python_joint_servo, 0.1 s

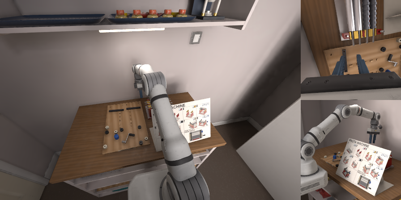R joints -7 55 55 -1 82 98, 718 81 1024, -21 -4 -98, -98 2 21, 30. Torso joints 569. Base. Camera 6 135 1608, 73 -14 -67, -18 -98 0
arm.servo_j([-0.127, 0.962, 0.968, -0.012, 1.424, 1.712])
arm.gripper.move(0.030)
torso.move(0.569)
base.move(0.000, 0.000, 0.000)

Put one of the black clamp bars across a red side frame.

arm.servo_j([-0.192, 0.957, 1.060, -0.004, 1.232, 1.794])
